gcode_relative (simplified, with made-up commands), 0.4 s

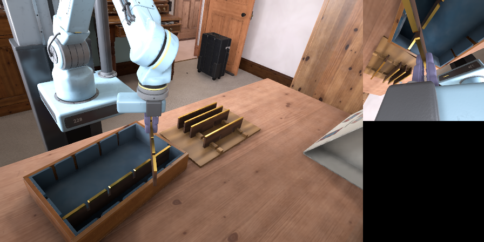R 566 22 129, 0 0 -100, -51 -86 0, 5. Camera 938 -234 460, -60 57 -56, 64 77 9

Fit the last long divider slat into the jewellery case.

G91 G1 X-12.9 Y-56.1 Z-0.6 A-0.2 B0.2 C-26.3 S0.0
